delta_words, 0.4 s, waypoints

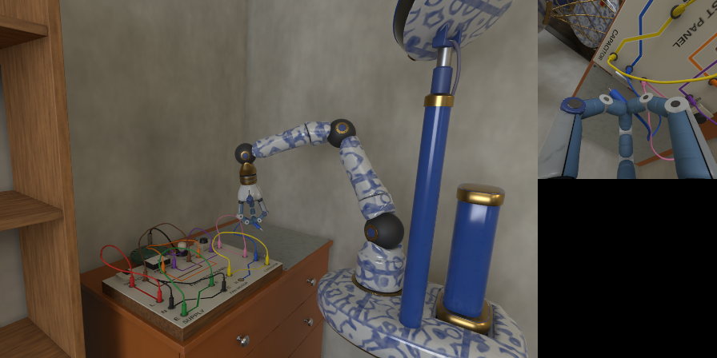R -42 359 1082, 13 99 7, -89 8 45, 2, tips 0 -10 130, 9 2 133, -8 2 133. Base. Camera 1439, 1 18 98, 100 -4 0

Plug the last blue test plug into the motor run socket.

R left 49 up 2 near 86 tipaway 2 cw 13 tipleft 11 close 2t500501500i490497494m509498494 B500500500
